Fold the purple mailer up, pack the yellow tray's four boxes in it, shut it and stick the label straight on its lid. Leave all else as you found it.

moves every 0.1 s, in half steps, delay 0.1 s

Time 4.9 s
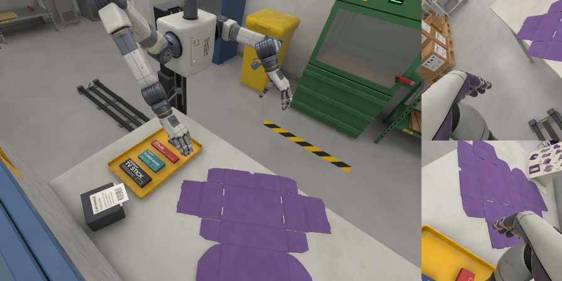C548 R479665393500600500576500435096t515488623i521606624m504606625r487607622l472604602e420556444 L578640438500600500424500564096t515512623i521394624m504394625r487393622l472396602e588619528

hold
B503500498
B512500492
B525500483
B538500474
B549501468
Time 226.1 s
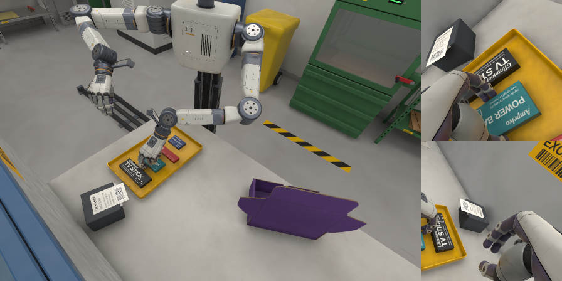C548 R407646413502594466506466406019t515530624i523563626m506563625r490540566l478539560e358600521 L447692388500600500566500575056t515490625i524419625m507419625r490460566l479461560e547639417

Lt500496500i500502500m500501500r500500499l500500499
Lt501489499i499504500m499503499r500500497l500500498
Lt501484498i499507499m499506498l500500497
Lr500500497
Lt501485498i500509499m500509498r500500497l501500497
Lr500500497
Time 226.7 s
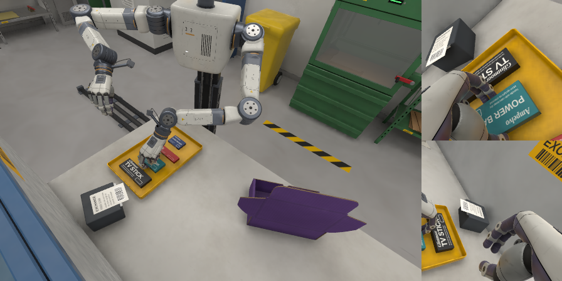C548 R407646413502594466506466406019t515530624i523563626m506563625r490540566l478539560e358600521 L447692388500600500566500575054t515489624i524420625m506420625r490460563l479461557e547639417

Lt500485499m500508499r500500497l501499498
Lr500500497l500500498
hold
L500486500i499508499r500499497l500500498
L500460500
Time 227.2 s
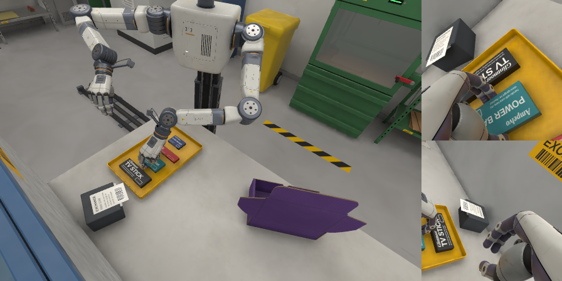C548 R407645413502594466506466406019t515530624i523563626m506563625r490540566l478539560e358600521 L447692388500600500566500575053t515489625i524421625m506421625r490460559l479461554e547639417

L514438494500498500500
L538432485500496500500r499499499l500499499
L566444475500492500500
L590462467500490500500e576474491
L601474461500488500500t501484498r500499499l500499499
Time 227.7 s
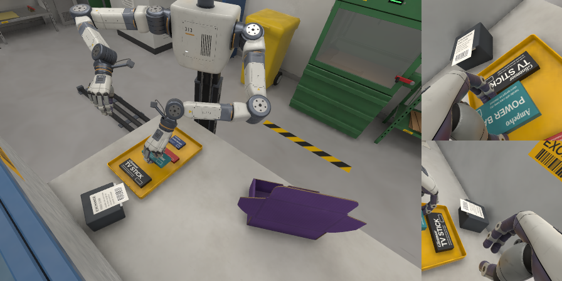C548 R407646413503594466506466406019t515530624i523563626m506563625r490540566l478539560e358600522 L457677384499600500563501578053t515489625i524421625m506421625r490459557l479459552e554634414

L603480461502488500500
L603480463502490498500
L602480465500490498500
L603478461500488500500e582472517
L603480463500488500500e578470519
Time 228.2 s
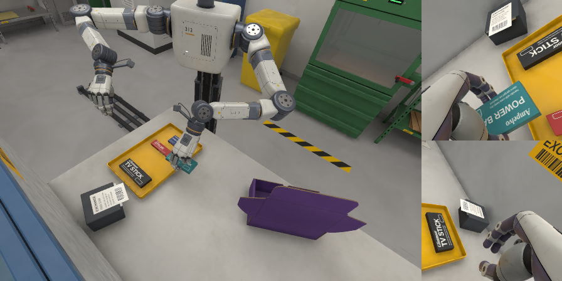C548 R407646413502594466506466406019t515530624i523563626m506563625r490540566l478539560e358600521 L485672374500600500554500584053t515489624i524421625m506421625r490458556l478459551e577629416

L603478461500488500500e572472523
L601480463502490500500e568474527
L601482463500490500500e564472529
L603486461500488498500
L605490461500488498500
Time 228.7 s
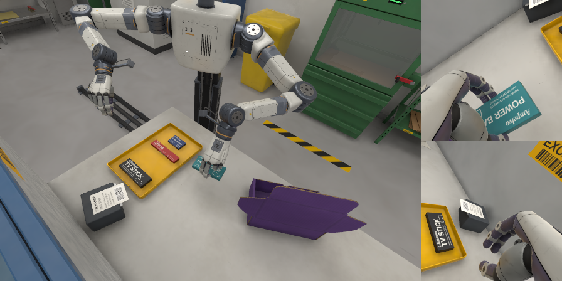C548 R407645413502594466506466406019t515530624i523563626m506563625r490540566l478539560e358600521 L512667364500600500545500589053t515489624i524421625m506421625r490458556l478459551e597622423

L605494461500488500500
L605498461500488500500
L605498461500488500500
L605498463500488500500
L605500463500488500500
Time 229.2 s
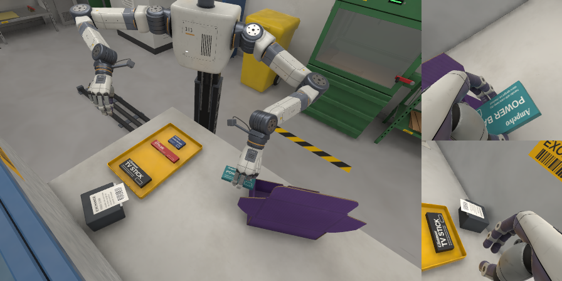C548 R407645413502594466506466406019t515530624i523563626m506563625r490540566l478539560e358600521 L540666354500600500535500594053t515489624i524421625m506421625r490458556l478459551e610617432

L605500461500488500500e528476524
L605498461500488500500
L605498461498488498500
L601500463498488498500
L592500467500490500500
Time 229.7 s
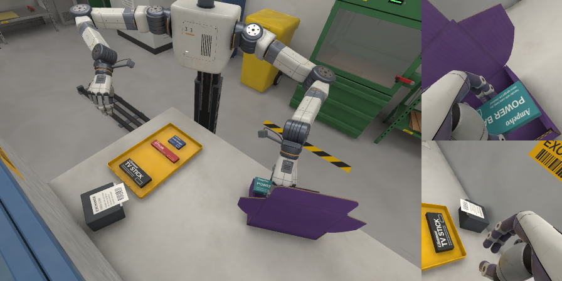C548 R407646413502594466506466406019t515530624i523563626m506563625r490540566l478539560e358600521 L568666343500600500525500597053t515489624i524421625m506421625r490458556l478459551e617612438

L574498473500492500500
L548498481500494500500
L520500492
hold
L500498502
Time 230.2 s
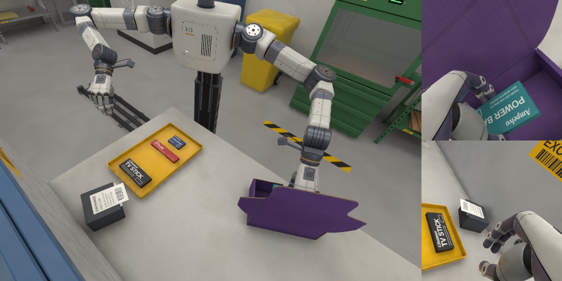C548 R407645413502594466506466406019t515530624i523563626m506563625r490540566l478539560e358600521 L582666338500600500520500598053t515489624i524421625m506421625r490458556l478459551e617611439

hold
L500512498
L498538494
L496564492
L494578488500502500500
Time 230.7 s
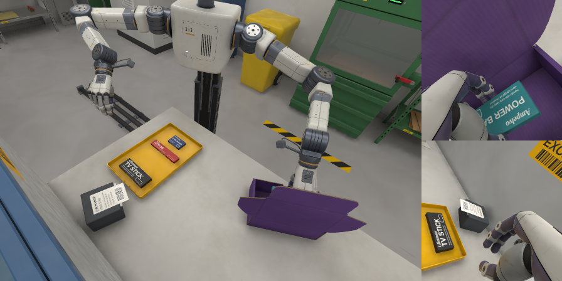C548 R407645413502594466506466406019t515530624i523563626m506563625r490540566l478539560e358600521 L582671338500600500520500598053t515489624i524421625m506421625r490458556l478459551e617613438

L496580490
L496572494
L498556496
L500544498e488512492
L500528500
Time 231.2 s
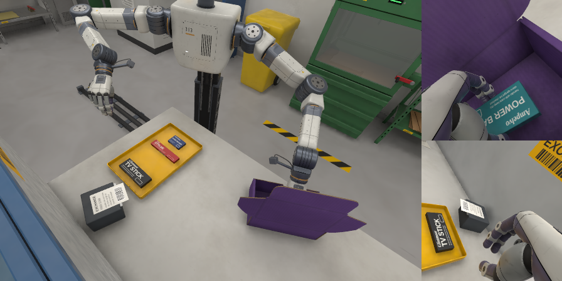C548 R407645413502594466506466406019t515530624i523563626m506563625r490540566l478539560e358600521 L581690336500600500520500598053t515489624i524421625m506421625r490458556l478459551e612621435

L500512500
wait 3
Lt501492500i499504500m500504500
Lt500499500i500500501m500500501
Lt500502500i500498500m500498500
Lt500504500i500496500m500496500
Lt500507500i500491499m500491499r500501502l500501501
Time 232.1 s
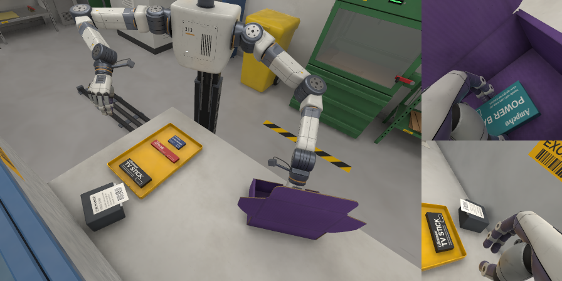C548 R407646413502594466506466406019t515530624i523563626m506563625r490540566l478539560e358600521 L581692336500600500520500598057t515491624i524419626m506420626r490458556l478459551e611621435

Lm500490500r500503503l501503503
Lt500502500i500495500m500490500r500501506l501502505
Li500499500m500494500r500501504
Lt500498500r500500503
Lr500500502l500499503
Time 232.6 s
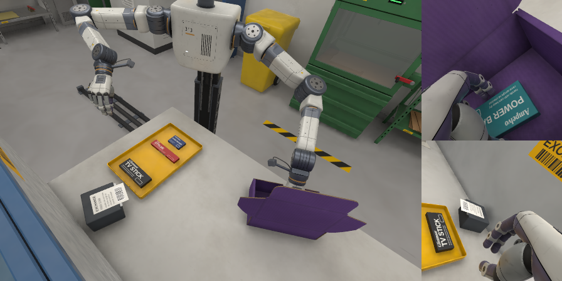C548 R407645413502594466506466406019t515530624i523563626m506563625r490540566l478539560e358600521 L581692336500600500520500598071t514496624i524411625m506408625r490460562l479461556e611621435

Lm500499500r500500502
Lm500501500r500500502l500500502
Lr500500502l500500501
Lm500502500r500500502l500500501
Ll500500501
L500502500m500503500
hold
Lm500503501
hold
L502502500
L502498500i500501500m500501500
L502478502m500502500
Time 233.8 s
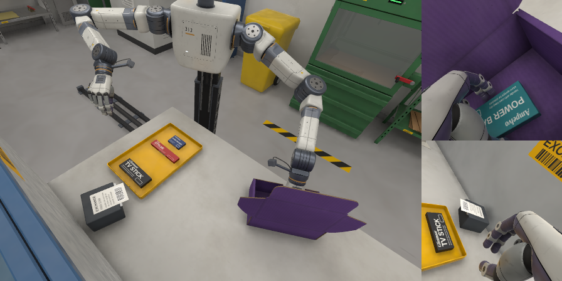C548 R407645413502594466506466406019t515530624i523563626m506563625r490540566l478539560e358600521 L581692335500600500520500598069t514495624i524412625m506411626r490460566l478460559e611621435

L502450504m500502500
L502422506m500501500
L498408510
L490406514500502500500
L476412518500506500500
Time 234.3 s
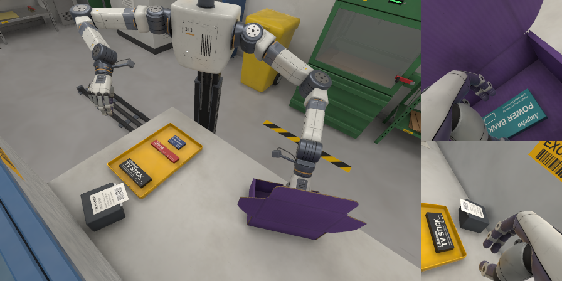C548 R407645413502594466506466406019t515530624i523563626m506563625r490540566l478539560e358600521 L581678337500600500520500598067t514495624i523412625m506413626r490460566l478460559e615616437

L450434531502512500500
L425454541502516500500
L411468545500518500500
L409472545500518500500e498490494
L407478545502518502500
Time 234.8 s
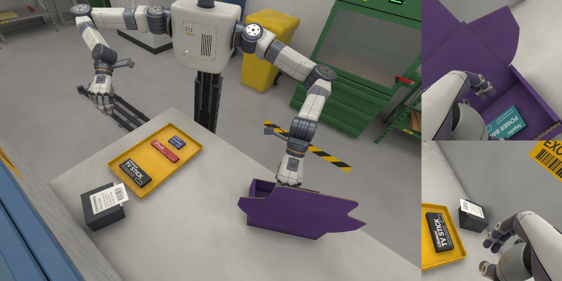C548 R407645413502594466506466406019t515530624i523563626m506563625r490540566l478539560e358600521 L567662345500600499531500595067t514495624i523412625m506413626r490460566l478460559e618611439

L405482541502518502500
L400490535500516500500
L396496529500514500500
L396504523500510500500
L396510519500508500500
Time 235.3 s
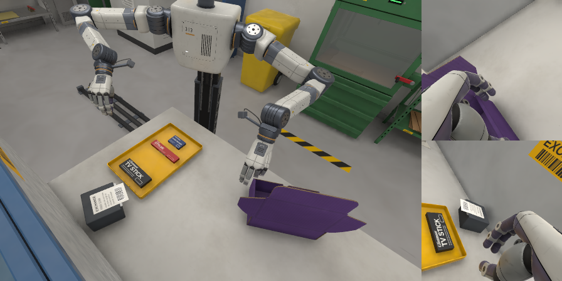C548 R407645413502594466506466406019t515530624i523563626m506563625r490540566l478539560e358600521 L544658355500600500544500590067t514495624i523412625m506413626r490460566l478460559e613613434

L394514515500508500500
L394516515502508502500e439520457
L396516513502506502500e437516459
L396516513500506500500
L396516515498506500500
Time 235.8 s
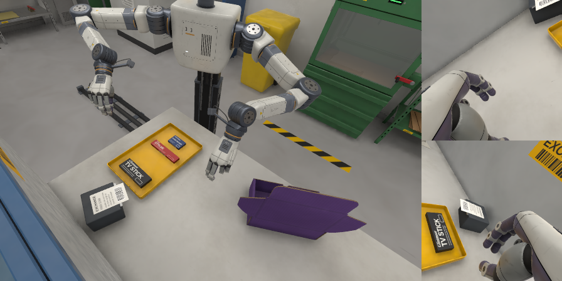C548 R407645413502594466506466406019t515530624i523563626m506563625r490540566l478539560e358600521 L515661360500600500550500586067t514495624i523412625m506413626r490460566l478460559e598618422

L394516515498508500500
L396516515500508500500
L396516515500506500500
L394514515500506500500e414510477
L396514513500506500500e412508481
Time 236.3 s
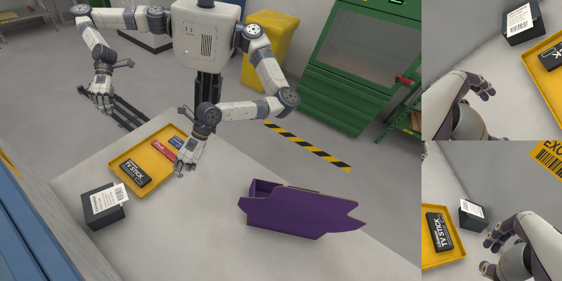C548 R407645413502594466506466406019t515530624i523563626m506563625r490540566l478539560e358600521 L485665364500600500556500583067t514495624i523412625m506413626r490460566l478460559e576624414

L394514513500506500500e408506485
L394516515498508500500e408508491
L396516515498508500500e408506497
L398516515500506502500e404504501
L396514513500506502500
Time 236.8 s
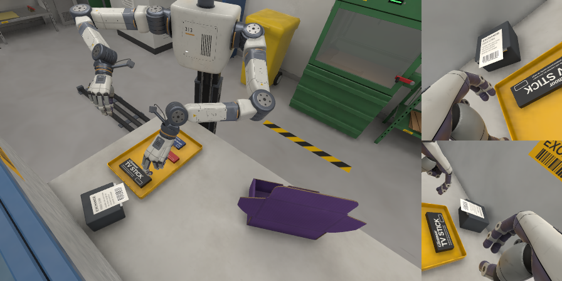C548 R407646413502594466506466406019t515530624i523563626m506563625r490540566l478539560e358600521 L460669368501600500561500579067t514495624i523412625m506413626r490460566l478460559e552626410

L402514513498506500500
L416512513498506500500
L438508509
L468504504
hold
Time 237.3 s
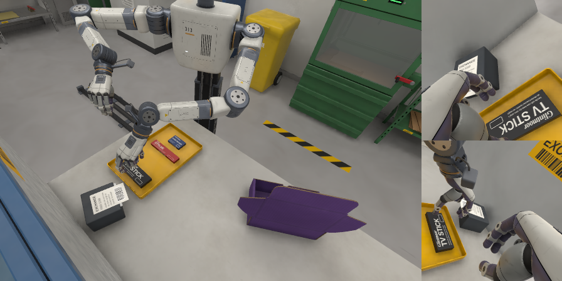C548 R407646413502594466506466406019t515530624i523563626m506563625r490540566l478539560e358600521 L433673371501600500565499576067t514495624i523412625m506413626r490460566l478460559e529626413

hold
hold
L502520500i500499500m500499500
L502540502
L502556502
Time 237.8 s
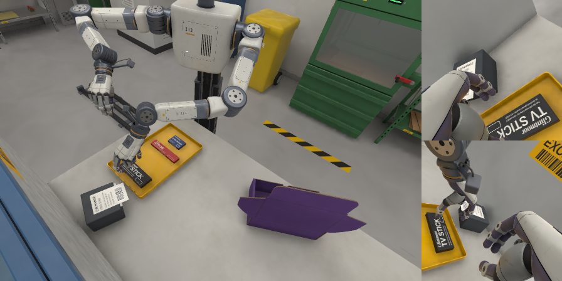C548 R407645413502594466506466406019t515530624i523563626m506563625r490540566l478539560e358600521 L432674371500600500565500576068t514495624i523412625m506413626r490460566l478460559e528627414

L502556502
L502550502e498516508
L500542502
L498534500
L500530500500502500500
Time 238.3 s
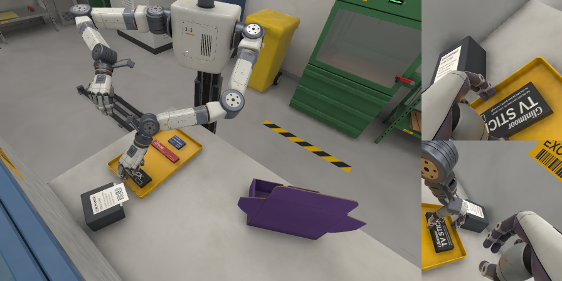C548 R407646413502594466506466406019t515530624i523563626m506563625r490540566l478539560e358600521 L433687372500600500565500576068t514495624i524412625m506412626r490460566l478460559e527632417

L500518500
hold
Lm500498500
Lm500498500
Lt501494500i500507500m500505500
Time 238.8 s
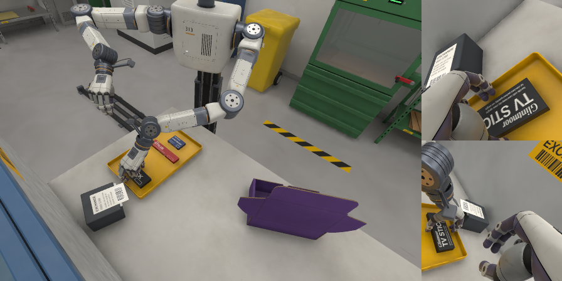C548 R407645414502594466506466406019t515530624i523563626m506563625r490540566l478539560e358600521 L432690372499600499566502575068t514495624i524412625m506413625r490460566l478460559e527633418

Lt501488500i500513500m500512500
Lt500488500i500513500
Lt500499500i500501500m500503500
Lt500495500i500501500
Lt501488499i500503500m500501499r500500497l501500498
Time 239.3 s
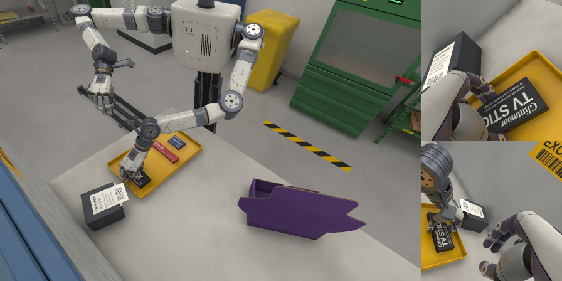C548 R407646413502594466506466406019t515530624i523563626m506563625r490540566l478539560e358600521 L432692372500600500566500575052t515488625i524422625m506422625r490460566l478460559e527634418

Lt501485498i499506499m500503499
Lm500504499r500500497l501500497
Lt501486498i499510499m500508499r500500497
Ll501500498
Lr500500497l500500498
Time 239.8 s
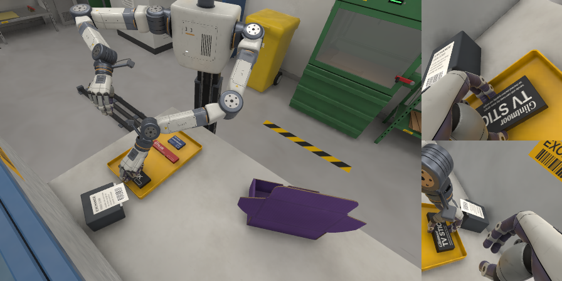C548 R407645413502594466506466406019t515530624i523563626m506563625r490540566l478539560e358600521 L433692372500600500566500575050t515486624i523421625m506421625r490460562l479460556e527634418

L500496500t500485498r500500497l500500498
L500474500
L504448498i500508499m500506499r500499498l500499498
L526436494500496500500
L554438489500494500500
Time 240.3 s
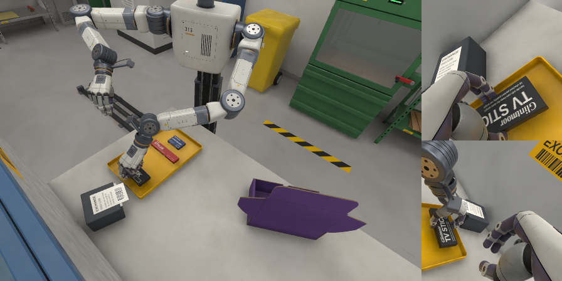C548 R407646413502594466506466406019t515530624i523563626m506563625r490540566l478539560e358600521 L433685371500600500566500575050t515486624i524421625m506421625r490460558l479460553e528632416

L582452481500492500500t501485498r499499499l500499498e580482475
L598470477502492500500e592488481
L606480475502490500500e596494489
L606482477502490500500t502485498i499508499r500499499e594494495
L608482477500490500500e594492501
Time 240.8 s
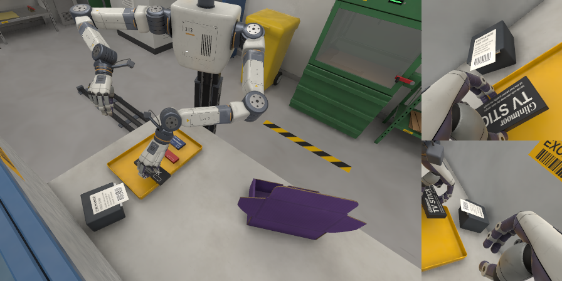C548 R407646413502594466506466406019t515530624i523563626m506563625r490540566l478539560e358600521 L457675366499600500559501581050t515486624i524422625m506421625r490459557l478459551e548629411

L606482477500490500500e590490505
L608482477500490498500e586488509
L606480475502490498500e582486513
L604482475502490500500e580484517
L606482475500488500500e578482519
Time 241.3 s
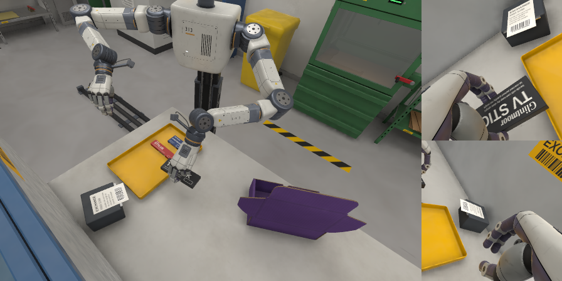C548 R407645413502594466506466406019t515530624i523563626m506563625r490540566l478539560e358600521 L485670360500600500551500586050t515486624i524421625m506421625r490458556l478459551e572626413

L608482477500488500500e578480523
L606484477500490500500
L606490475500490500500
L606494475502490500500
L608496475502490498500
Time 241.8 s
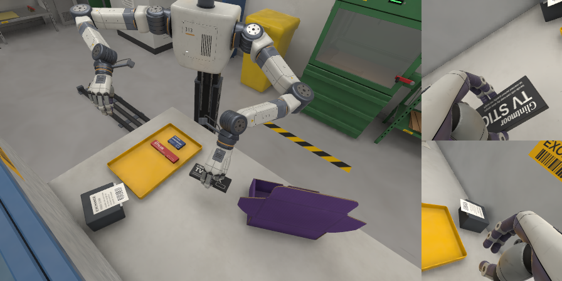C548 R407645413502594466506466406019t515530624i523563626m506563625r490540566l478539560e358600522 L513666353499600500542501591050t515486624i524421625m506421625r490458556l478459551e593621420

L608498475500490498500
L608500477500490500500
L606500477500488500500e548476533
L606500477500488500500
L608500475500490500500
